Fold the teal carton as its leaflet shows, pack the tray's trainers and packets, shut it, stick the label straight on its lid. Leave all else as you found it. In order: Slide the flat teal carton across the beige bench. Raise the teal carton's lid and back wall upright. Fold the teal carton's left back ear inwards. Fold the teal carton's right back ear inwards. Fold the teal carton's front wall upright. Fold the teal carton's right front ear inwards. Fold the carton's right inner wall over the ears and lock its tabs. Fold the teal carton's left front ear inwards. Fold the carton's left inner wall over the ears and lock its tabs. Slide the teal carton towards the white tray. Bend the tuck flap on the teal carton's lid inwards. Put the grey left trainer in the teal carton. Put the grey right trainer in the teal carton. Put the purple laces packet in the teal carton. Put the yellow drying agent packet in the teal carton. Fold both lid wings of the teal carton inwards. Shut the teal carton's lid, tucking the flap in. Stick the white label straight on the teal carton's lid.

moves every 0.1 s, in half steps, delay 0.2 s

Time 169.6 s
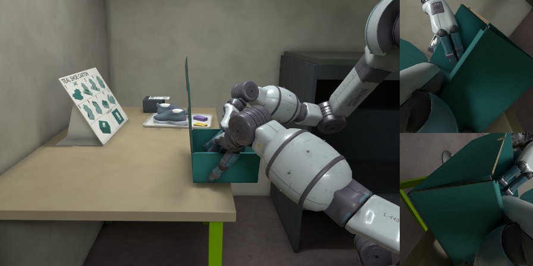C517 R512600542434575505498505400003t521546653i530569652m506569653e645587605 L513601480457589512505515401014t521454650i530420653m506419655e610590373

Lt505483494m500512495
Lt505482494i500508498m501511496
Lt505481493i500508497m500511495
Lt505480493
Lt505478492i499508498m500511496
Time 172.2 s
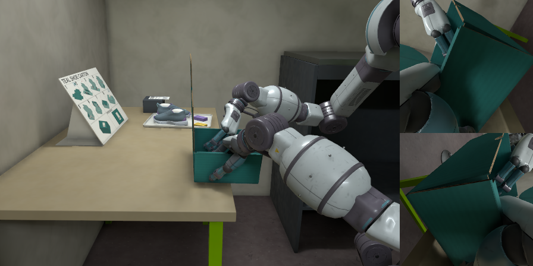C517 R513600542432574505498505400003t520546652i530569652m506569653e646587605 L514601479440580507505513401005t522449651i530425653m507423656e618593372

L494542498492500527500t501494498m499508497
L492542497i500503499
L492540497499504522500
L491540496t502494498
hold
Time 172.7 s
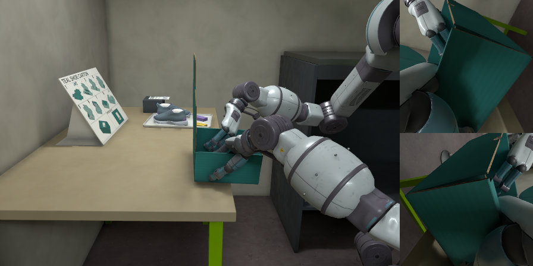C517 R513600542432573505498505400003t520546652i530569652m506570652e646587605 L514601479436577504506510401005t521449651i530425653m506423656e620594373

L491538496497504518500
R494518501501498496500 L490530497493502510500
R493514502501496496500 L487520500487502500500
R490508507 L484510505485502496500
R486504512498496499500 L480502510487500498500
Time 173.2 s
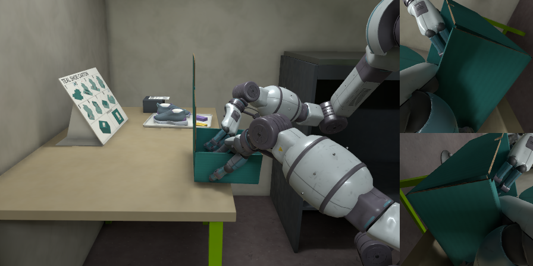C517 R512600542432574504499505400003t521546652i530569652m506570653e645587606 L514601479439579502506507400005t521449650i530425653m505423656e616594374

R476500522 L472498521492500501500
R467498533 L464498531
R456500545e477492500 L456500542
R449498554499498502500 L449500551
R443500559 L443502559e455502566
